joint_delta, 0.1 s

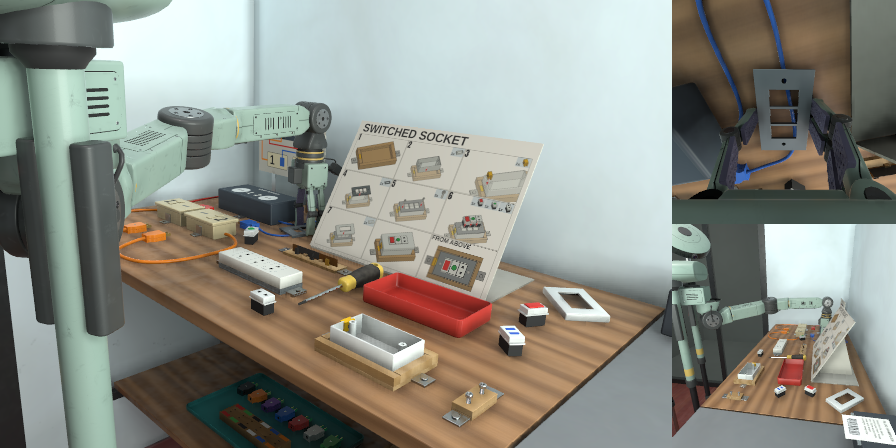R joints -17 98 98 38 79 92 18, 924 -17 21, -1 0 -100, -62 -79 0, 65. Torso joints 584. Base. Camera -281 -521 384, 91 33 -27, 35 -94 4

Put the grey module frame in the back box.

R500511496497497511512494 B500500500
